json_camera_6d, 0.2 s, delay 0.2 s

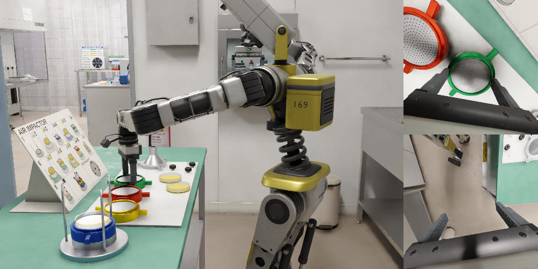R 201 -264 1803, 1 98 21, -100 2 -7, 110. L -255 148 1457, 1 98 21, -42 -19 89, 95. Base. Camera 496, -1 -98 -21
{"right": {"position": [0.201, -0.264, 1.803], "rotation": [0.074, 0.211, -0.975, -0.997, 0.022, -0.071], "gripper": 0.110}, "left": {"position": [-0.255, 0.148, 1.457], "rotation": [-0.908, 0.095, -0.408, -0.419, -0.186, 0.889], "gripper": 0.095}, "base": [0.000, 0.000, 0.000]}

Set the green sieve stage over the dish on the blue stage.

{"right": {"position": [0.201, -0.264, 1.803], "rotation": [0.074, 0.211, -0.975, -0.997, 0.023, -0.071], "gripper": 0.110}, "left": {"position": [-0.256, 0.129, 1.453], "rotation": [-0.908, 0.095, -0.409, -0.420, -0.185, 0.889], "gripper": 0.086}, "base": [0.000, 0.000, 0.000]}
